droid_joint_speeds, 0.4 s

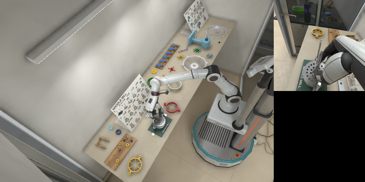R joints -28 29 76 23 80 -74, 521 453 132, -41 13 -90, 31 95 0, 11, tips 21 43 176, 22 90 178, 9 62 105, -14 58 93, -30 55 84. Torso joints 408. Base. Camera 104 1074 1527, 41 -44 -80, -85 -50 -16

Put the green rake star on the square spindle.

[0.06, 0.05, -0.39, -0.21, 0.32, 0.12, 0.82, 0.004, -0.024, 0.000, -0.002, 0.026, 0.000, 0.000, 0.000, 0.000, 0.000, 0.000, 0.000, 0.000, 0.000, 0.000, 0.000, 0.000, 0.000, 0.000]
